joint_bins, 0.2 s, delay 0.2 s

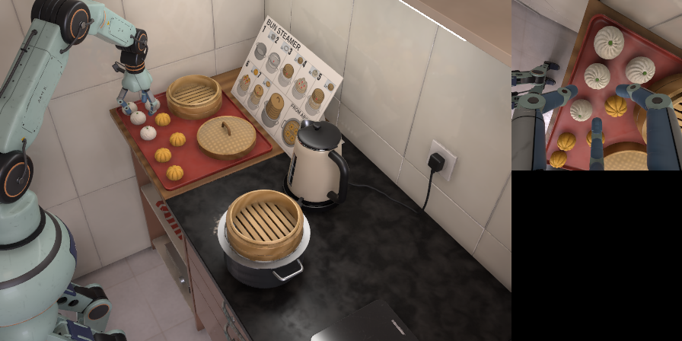R joints -39 44 84 -3 46 47, 429 373 76, -2 4 -100, 99 -11 -3, 65, tips 0 -40 146, 35 20 146, -35 20 146. Torso joints 281. Base. Camera 38 -1018 1159, 36 61 -70, 86 -51 0

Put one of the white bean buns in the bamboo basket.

128 134 127 126 123 129 116 128 128 128 128 128 128 128 128 128 128 128 128 128
